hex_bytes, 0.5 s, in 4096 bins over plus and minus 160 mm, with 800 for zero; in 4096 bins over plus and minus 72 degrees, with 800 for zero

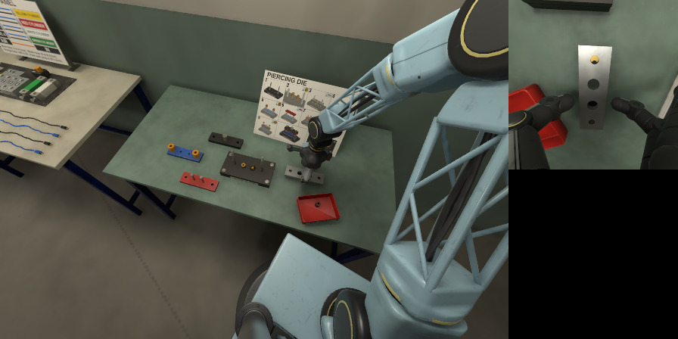R 223 767 446, -1 100 0, 30 0 95, 57, tips 0 -42 165, 30 124 157, 0 39 166, -30 124 157. Camera 821, 0 86 51, 100 0 0

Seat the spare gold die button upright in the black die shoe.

7FA7FE96D800800800B1B8008457AA8008008008007BD7AE800800800
